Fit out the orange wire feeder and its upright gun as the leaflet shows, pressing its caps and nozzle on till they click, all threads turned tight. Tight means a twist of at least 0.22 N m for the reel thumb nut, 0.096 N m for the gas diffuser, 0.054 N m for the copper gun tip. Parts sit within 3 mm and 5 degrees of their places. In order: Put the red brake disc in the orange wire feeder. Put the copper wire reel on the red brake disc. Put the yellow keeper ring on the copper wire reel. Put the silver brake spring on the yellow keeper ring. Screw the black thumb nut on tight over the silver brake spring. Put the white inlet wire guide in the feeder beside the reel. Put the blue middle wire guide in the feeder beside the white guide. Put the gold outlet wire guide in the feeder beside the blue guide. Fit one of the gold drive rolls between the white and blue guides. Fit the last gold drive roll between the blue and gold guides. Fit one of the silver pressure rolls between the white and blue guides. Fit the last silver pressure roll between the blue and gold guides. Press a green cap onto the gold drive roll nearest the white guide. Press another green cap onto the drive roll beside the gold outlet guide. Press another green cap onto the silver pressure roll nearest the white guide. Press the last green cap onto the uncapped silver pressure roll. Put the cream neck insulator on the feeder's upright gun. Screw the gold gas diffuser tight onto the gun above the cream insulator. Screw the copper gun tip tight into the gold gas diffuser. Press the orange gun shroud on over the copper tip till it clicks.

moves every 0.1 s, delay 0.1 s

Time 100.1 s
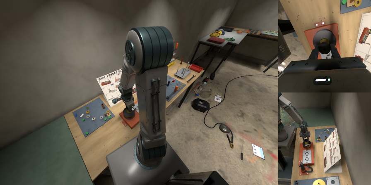C547 R479656352500600500449500586039e506525310

R500500500500556500500
R500500500500556500500
R500500500500557500500
R500500500500557500500
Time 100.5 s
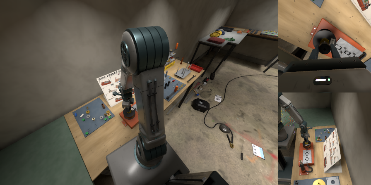C547 R479656352500600500525500597039e503525309

R500500500500556500500
R500500500500556500500
R500500500500556500500
R500500500500557500500
